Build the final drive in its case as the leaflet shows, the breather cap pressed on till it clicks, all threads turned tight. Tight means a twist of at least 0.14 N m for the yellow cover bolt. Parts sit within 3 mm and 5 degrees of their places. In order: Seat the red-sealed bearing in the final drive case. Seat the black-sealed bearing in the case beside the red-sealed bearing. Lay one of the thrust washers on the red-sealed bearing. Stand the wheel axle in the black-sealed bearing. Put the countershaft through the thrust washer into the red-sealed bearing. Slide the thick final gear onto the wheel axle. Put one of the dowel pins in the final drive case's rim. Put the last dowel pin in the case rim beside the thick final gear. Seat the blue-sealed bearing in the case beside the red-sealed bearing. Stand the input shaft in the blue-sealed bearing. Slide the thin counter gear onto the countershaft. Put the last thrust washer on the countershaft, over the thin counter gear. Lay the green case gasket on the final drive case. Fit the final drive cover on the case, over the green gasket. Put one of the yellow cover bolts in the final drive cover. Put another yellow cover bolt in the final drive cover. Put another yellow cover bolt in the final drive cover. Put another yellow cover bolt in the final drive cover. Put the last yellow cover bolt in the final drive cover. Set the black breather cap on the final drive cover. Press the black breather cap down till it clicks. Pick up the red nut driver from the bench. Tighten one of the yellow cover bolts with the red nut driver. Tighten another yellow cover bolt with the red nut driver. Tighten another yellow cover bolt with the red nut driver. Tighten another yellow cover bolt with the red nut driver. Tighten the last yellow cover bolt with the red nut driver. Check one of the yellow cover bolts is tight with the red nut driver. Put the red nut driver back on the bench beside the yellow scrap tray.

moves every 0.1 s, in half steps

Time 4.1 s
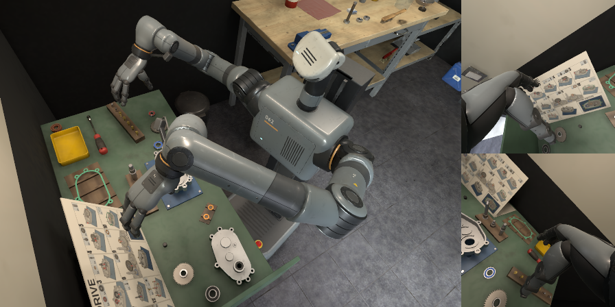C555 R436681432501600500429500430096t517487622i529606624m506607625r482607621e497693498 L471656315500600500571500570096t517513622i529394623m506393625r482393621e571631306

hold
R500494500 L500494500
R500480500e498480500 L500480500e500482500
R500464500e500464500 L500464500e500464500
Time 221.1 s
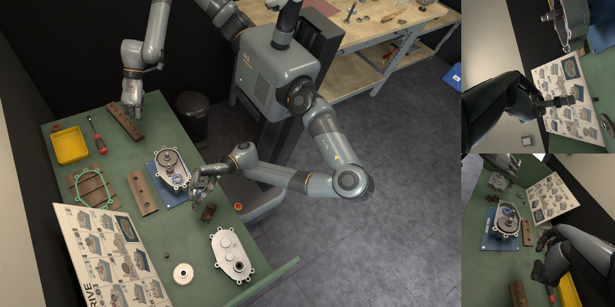C555 R437700424500600500493500400007t517530608i525563609m506544575r487540566e464615526 L496703344471529409594525478000t517465623i525442625m506455564r486457557e601658338

hold
hold
L490496505
L475496508
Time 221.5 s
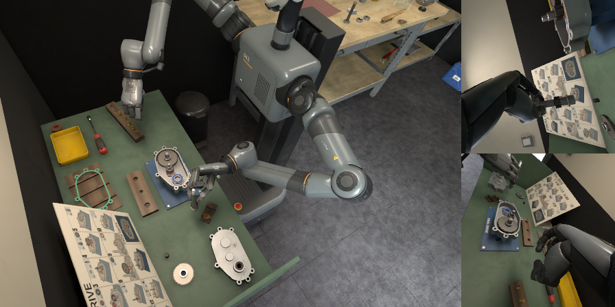C555 R437700424499600500493500400007t517530608i525563609m506544575r487540566e464615526 L495703345471529409594525478000t517465623i525442625m506455564r486457557e600659338

L459496509502500502500
L445496514
L436494527
L437494543502500502500
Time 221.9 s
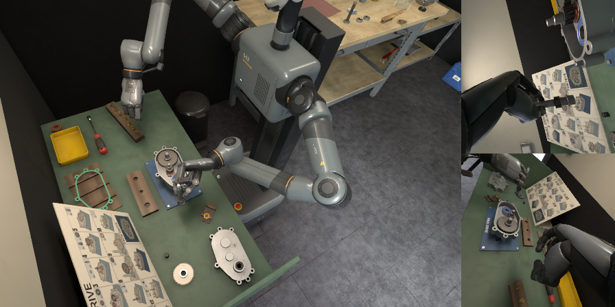C555 R437700424499600500493500400007t517530608i525563609m506544575r487540566e464615526 L482703349471529409594527478000t517465623i525442625m506455564r486457557e590667336

L457494569e427552505
L481496591502500502500e427552513
L497498598502500502500e432556519
L501500590502500502500e438554523
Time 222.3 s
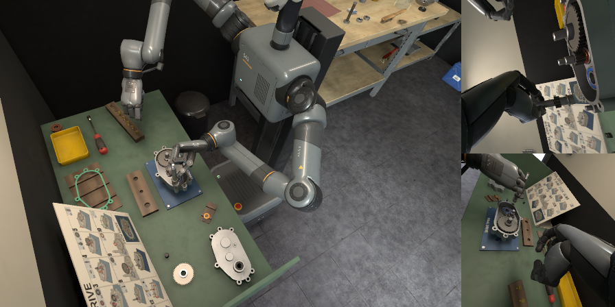C555 R437700424499600500493500400007t517530608i525563609m506544575r487540566e464615526 L477702368470530409594528479000t517465623i525442625m506455564r486457557e574679339

L503504570502500502500e450544524
L502510548e464532521
L500520524e483520513
L501522508
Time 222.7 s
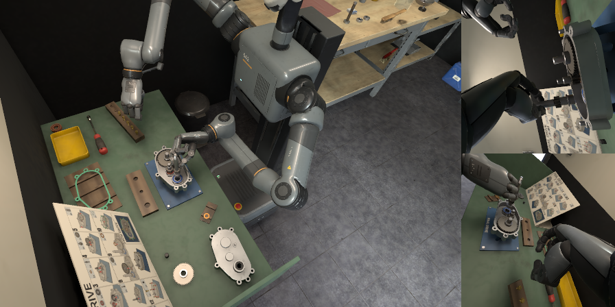C555 R437700424499600500493500400007t517530608i525563609m506544575r487540566e464615526 L477705377470531410593529479000t517465623i525442625m506455564r486457557e566687343

L502514500
hold
L500500500
hold
L500500500
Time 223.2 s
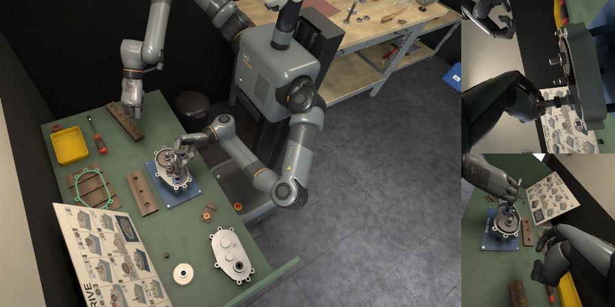C555 R437700424500600500493500400007t517530608i525563609m506544575r487540566e464615526 L478707377470531410593529479000t517465623i525442625m506455564r486457557e566687343

L500506500
L498514500
L498514500
L500510500500498500500
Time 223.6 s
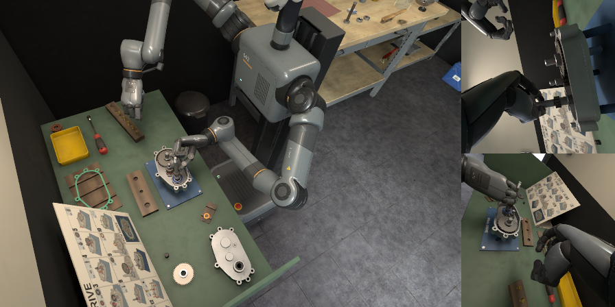C555 R437700424500600500493500400007t517530608i525563609m506544575r487540566e464615526 L477709376470531410593529479000t517465623i525442625m506455564r486457557e566688344

L500506500
L500506500
L500506500
L500504500
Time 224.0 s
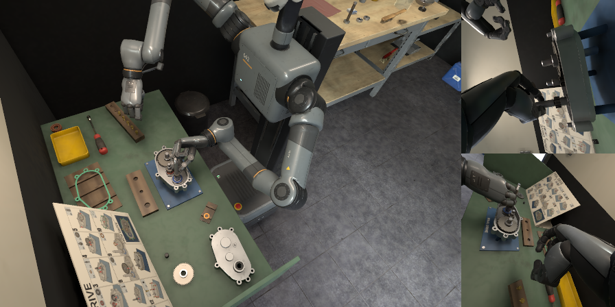C555 R437700424499600500493500400007t517530608i525563609m506544575r487540566e464615526 L477711376471531409594529480000t517465623i525442625m506455564r486457557e566689344

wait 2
Lt506475490
hold
L502500500
L502504500
